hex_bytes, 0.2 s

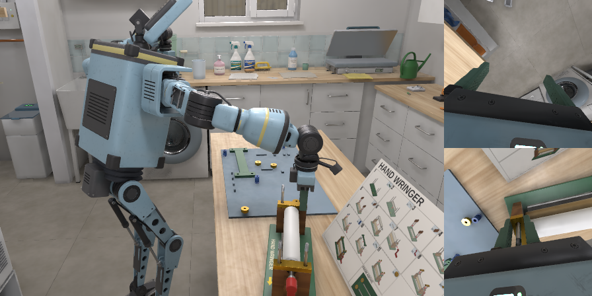R 237 568 924, 0 100 0, -18 0 -98, 23. L -302 354 1922, -1 100 0, -67 0 74, 110. Base. Camera 689, -1 38 92, 100 1 0

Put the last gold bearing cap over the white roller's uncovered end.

8007FE811800800800FEE800800800800800800000800800800
